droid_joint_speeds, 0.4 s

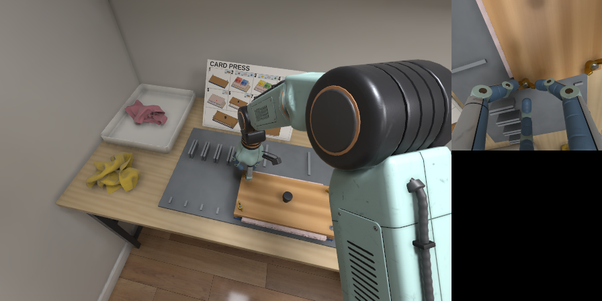R joints -28 37 96 -5 42 -102, 456 247 104, -1 -1 -100, -69 72 0, 33, tips 0 -24 146, 21 12 146, -21 12 147. Torso joints 293. Base. Camera 44 227 738, 60 14 -79, 23 -97 0

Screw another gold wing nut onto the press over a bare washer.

[0.00, 0.00, 0.01, -0.02, -0.01, -2.08, 0.77, 0.000, 0.000, 0.000, 0.000, 0.000, 0.000, 0.000, 0.000, 0.000, 0.000, 0.000, 0.000, 0.000]
